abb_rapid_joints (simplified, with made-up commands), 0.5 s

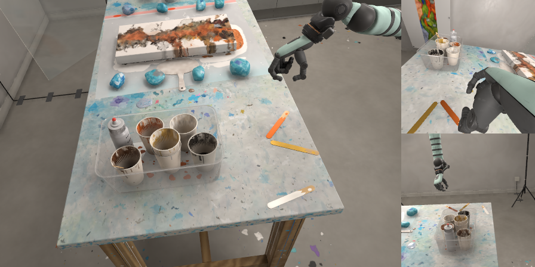R joints -18 4 115 28 -79 18, 473 134 1038, 6 39 -92, 94 -34 -8, 17, tips 15 22 108, 23 66 109, 5 43 74, -11 40 66, -27 38 59. Torso joints 441. Base. Camera 778 833 1637, -3 -66 -75, -99 11 -6
MoveAbsJ [-18.4,3.7,114.9,27.6,-79.2,17.9], v10, fine, tool0;
g_MoveTo 17.2;
Set_thumb [15.3,22.2,108.4];
Set_index [22.6,65.9,109.4];
Set_middle [5.0,43.1,74.2];
Set_ring [-11.3,39.7,65.6];
Set_little [-27.1,38.0,59.2];
Set_torso [441.1];
Set_base [0.0,0.0,0.0];

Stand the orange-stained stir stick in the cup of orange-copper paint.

MoveAbsJ [-22.1,0.3,111.5,36.3,-70.5,20.1], v80, fine, tool0;
g_MoveTo 14.1;
Set_thumb [15.5,25.9,108.3];
Set_index [22.6,67.0,109.5];
Set_middle [5.0,43.5,73.6];
Set_ring [-11.3,39.7,66.5];
Set_little [-27.1,37.7,58.8];
